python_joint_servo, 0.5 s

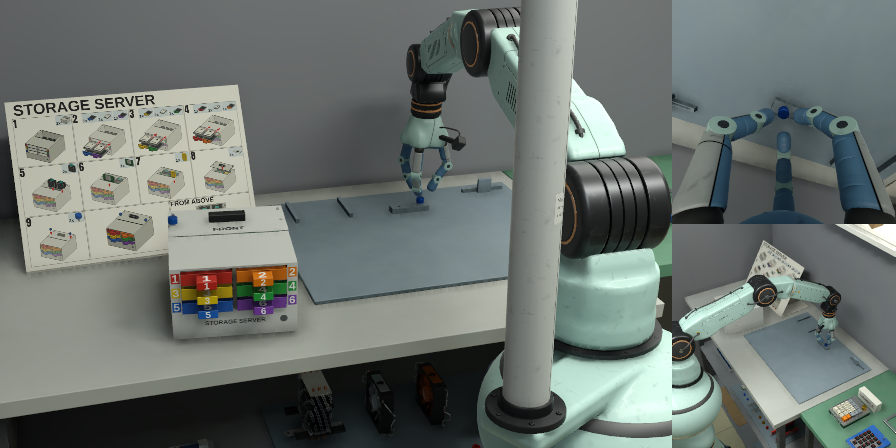R joints 29 62 50 2 64 -90, 592 -328 61, 0 0 -100, 50 87 0, 26, tips 0 -21 147, 18 10 146, -18 10 147. Torso joints 317. Base. Camera -541 931 763, 67 -61 -43, -67 -75 2
arm.servo_j([0.502, 1.086, 0.880, 0.044, 1.110, -1.569])
arm.gripper.move(0.026)
arm.move_thumb(0.000, -0.021, 0.147)
arm.move_index(0.018, 0.010, 0.146)
arm.move_middle(-0.018, 0.010, 0.147)
torso.move(0.317)
base.move(0.000, 0.000, 0.000)

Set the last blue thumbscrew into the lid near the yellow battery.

arm.servo_j([0.503, 1.090, 0.894, 0.049, 1.090, -1.571])
arm.move_thumb(0.000, -0.022, 0.147)
arm.move_index(0.019, 0.010, 0.146)
